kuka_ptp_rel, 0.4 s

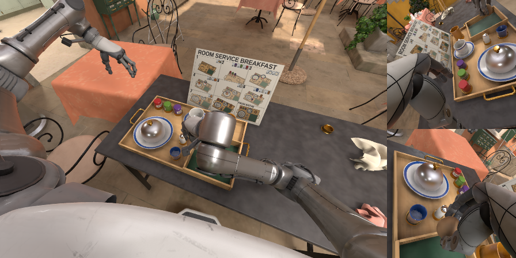R joints 40 12 -65 134 17 -104 49, 407 99 967, 1 -1 -100, 73 68 0, 34, tips 14 23 134, 26 73 136, 7 73 135, -11 47 60. L joints 50 72 -33 74 115 -89 -69, 629 492 1052, 0 0 -100, -16 99 0, 95, tips 10 5 134, 26 -106 136, 6 -107 135, -11 -44 71. Torso joints 770. Base. Head 14 54. Camera 126 21 1458, 56 14 -82, 25 -97 0

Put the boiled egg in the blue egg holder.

R: PTP_REL {A1 9.77, A2 -0.81, A3 -8.63, A4 -6.57, A5 4.87, A6 10.29, A7 6.86}
R: GRIP(19.1)
L: PTP_REL {A1 0.06, A2 0.07, A3 0.02, A4 0.16, A5 0.03, A6 -0.01, A7 0.17}
SET_torso({t1 -0.9})
